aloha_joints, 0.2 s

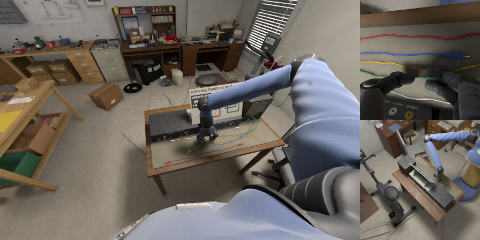R joints 90 47 -123 120 -73 -20 75, 563 -339 22, -1 -21 -98, 4 98 -21, 22, tips 0 -23 159, 15 21 160, -15 21 160. Torso joints 780. Base. Camera 133 -25 813, 65 -15 -75, -23 -97 0
[1.564, 0.819, -2.141, 2.087, -1.273, -0.341, 1.304, 0.14, 0.000, -0.023, 0.159, 0.015, 0.021, 0.160, -0.015, 0.021, 0.160, 0.780, 0.000, 0.000, 0.000]

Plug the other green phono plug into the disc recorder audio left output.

[1.571, 0.828, -2.157, 2.135, -1.276, -0.359, 1.340, 0.14, 0.000, -0.023, 0.159, 0.015, 0.021, 0.160, -0.015, 0.021, 0.160, 0.777, 0.000, 0.000, 0.000]
